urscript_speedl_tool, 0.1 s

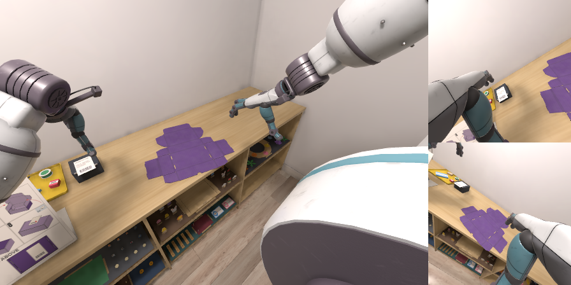R 147 376 532, 0 100 0, -69 0 73, 119, tips 22 -45 130, 30 160 131, 6 160 132. L -424 362 439, 1 100 0, 69 0 -73, 119, tips 21 45 130, 30 -160 131, 6 -160 132. Base. Head -43 40. Camera 720, 0 64 77, 100 0 0

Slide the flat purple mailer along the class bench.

speedl(in_tool([0.000, 0.000, 0.000, 0.00, 0.00, 0.00]), a=5) # right
rq_move(0) # right
set_thumb([0.000, 0.000, 0.000]) # right
set_index([0.000, 0.000, 0.000]) # right
set_middle([0.000, 0.000, 0.000]) # right
speedl(in_tool([0.000, 0.000, 0.000, 0.00, 0.00, 0.00]), a=5) # left
rq_move(0) # left
set_thumb([0.000, 0.000, 0.000]) # left
set_index([0.000, 0.000, 0.000]) # left
set_middle([0.000, 0.000, 0.000]) # left
set_base([0.001, -0.162, -0.03])
set_head([0.00, 0.00])
